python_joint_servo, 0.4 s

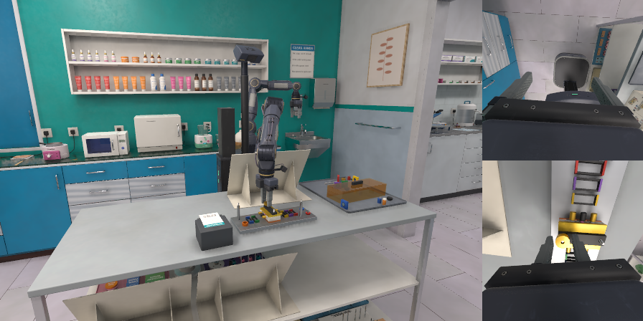R joints 111 39 -2 70 11 54 -132, -133 -699 78, 1 0 -100, 23 -97 0, 34. L joints -19 14 4 87 -19 87 26, 418 151 385, 0 0 -100, 0 -100 0, 110. Torso joints 574. Base. Camera -527 -1747 537, 25 94 -23, 97 -26 -1
right.servo_j([1.943, 0.672, -0.036, 1.217, 0.199, 0.939, -2.295])
right.gripper.move(0.034)
left.servo_j([-0.338, 0.246, 0.072, 1.519, -0.338, 1.525, 0.450])
left.gripper.move(0.110)
torso.move(0.574)
base.move(0.000, 0.000, 0.000)

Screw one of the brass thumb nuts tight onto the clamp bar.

right.servo_j([1.961, 0.672, -0.008, 1.217, 0.179, 0.937, -2.416])
right.gripper.move(0.014)
